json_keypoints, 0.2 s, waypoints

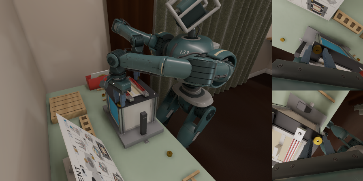R 306 -107 203, 1 -1 -100, -72 -69 0, 33. L 497 82 204, 0 0 -100, 25 -97 0, 33. Base. Camera 697 615 626, -40 -74 -54, -88 47 0
{"right": {"points": [304.9, -105.5, 323.0, 325.2, -88.9, 202.9, 287.2, -125.1, 203.0]}, "left": {"points": [496.7, 82.4, 323.7, 503.7, 56.4, 203.8, 490.3, 108.2, 203.7]}, "base": [0.0, 0.0, 0.000]}

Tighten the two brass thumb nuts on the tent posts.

{"right": {"points": [304.8, -106.1, 322.5, 314.0, -82.5, 202.3, 297.8, -132.5, 202.7]}, "left": {"points": [496.5, 82.6, 324.7, 515.8, 63.7, 204.8, 478.0, 101.5, 204.7]}, "base": [-0.5, -0.2, 0.000]}
